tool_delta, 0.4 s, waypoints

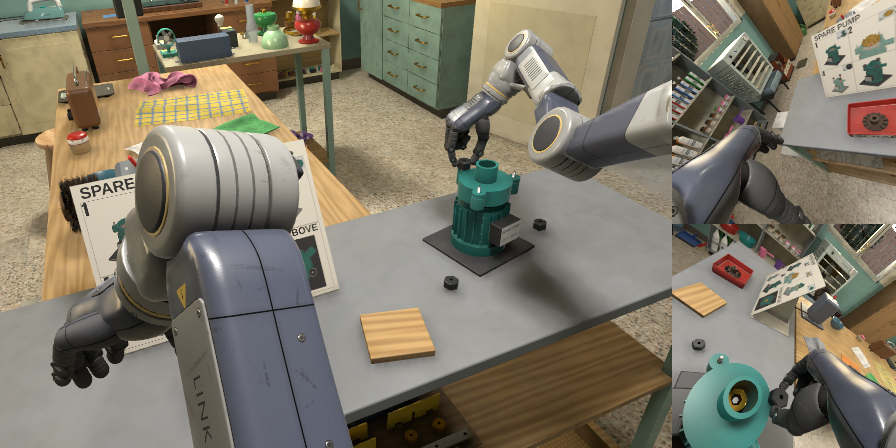R 247 485 1008, 0 100 0, -99 0 -12, 12, tips 15 27 125, 15 66 126, 6 44 74, -10 40 66, -21 39 59. L -163 338 307, 0 100 0, 89 0 -45, 96, tips 15 12 123, 21 -106 124, 4 -106 125, -13 -107 122, -28 -104 102. Base. Camera 667, -2 53 85, 100 4 0

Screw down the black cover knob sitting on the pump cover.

R500499501499500477488t501515495i502484494m500500497r500500497l501500498 L500500500500500500500 B500500500
